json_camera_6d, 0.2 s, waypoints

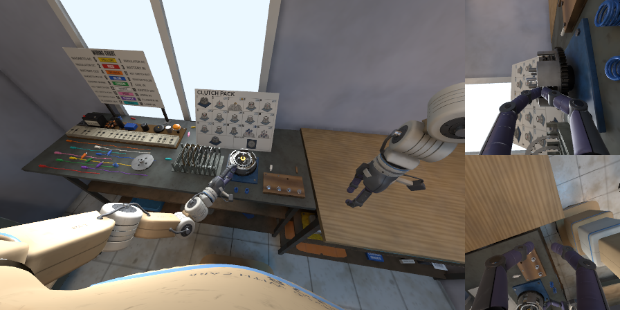R 367 125 483, 0 65 76, -51 65 -56, 27, tips 0 -22 146, 0 22 146. L 9 58 695, 60 -60 52, 0 65 76, 0, tips 0 5 144, 0 -7 145. Base. Head 8 49. Camera 1441, 0 -65 -76
{"right": {"position": [0.367, 0.125, 0.483], "rotation": [0.861, 0.388, -0.329, -0.508, 0.654, -0.560], "gripper": 0.027, "thumb": [0.000, -0.022, 0.146], "index": [0.000, 0.022, 0.146]}, "left": {"position": [0.009, 0.058, 0.695], "rotation": [0.800, 0.455, -0.391, -0.002, 0.653, 0.757], "gripper": 0.000, "thumb": [0.000, 0.005, 0.144], "index": [0.000, -0.007, 0.145]}, "base": [0.000, 0.000, 0.000], "head": [0.138, 0.859]}

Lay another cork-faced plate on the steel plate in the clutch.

{"right": {"position": [0.367, 0.125, 0.483], "rotation": [0.861, 0.387, -0.329, -0.508, 0.654, -0.560], "gripper": 0.028, "thumb": [0.000, -0.021, 0.145], "index": [0.000, 0.022, 0.146]}, "left": {"position": [0.009, 0.058, 0.695], "rotation": [0.800, 0.455, -0.391, -0.002, 0.653, 0.757], "gripper": 0.000, "thumb": [0.000, -0.008, 0.137], "index": [0.000, 0.015, 0.131]}, "base": [0.000, 0.000, 0.000], "head": [0.135, 0.860]}
